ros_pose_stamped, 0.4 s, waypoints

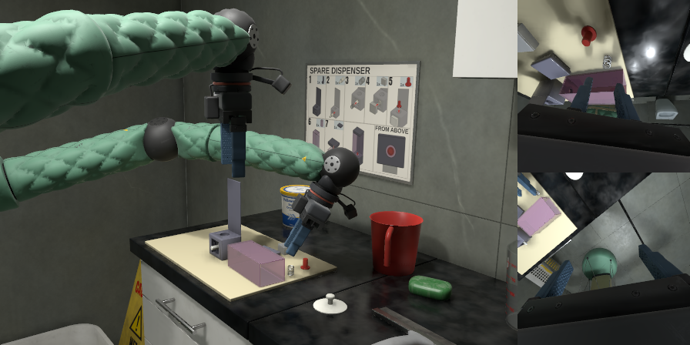R 705 -228 310, 0 0 -100, 0 -100 0, 110. L 871 -17 76, -49 9 -87, -17 -99 -1, 37. Base. Camera 570 -1074 465, 21 96 -20, 98 -21 0
right_pose: {position: {x: 0.7049, y: -0.2282, z: 0.3100}, orientation: {x: -1.000, y: 0.000, z: 0.001, w: 0.000}}
right_gripper: {position: 0.1100}
left_pose: {position: {x: 0.8709, y: -0.0168, z: 0.0758}, orientation: {x: -0.963, y: 0.082, z: 0.256, w: 0.024}}
left_gripper: {position: 0.0367}
base: {forward: 0.0000, left: 0.0000, turn_left: 0.000}

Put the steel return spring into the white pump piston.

right_pose: {position: {x: 0.7051, y: -0.2280, z: 0.3099}, orientation: {x: -1.000, y: 0.000, z: 0.002, w: 0.000}}
left_pose: {position: {x: 0.8709, y: -0.0172, z: 0.0354}, orientation: {x: -0.962, y: 0.083, z: 0.260, w: 0.023}}
base: {forward: 0.0000, left: 0.0001, turn_left: 0.000}
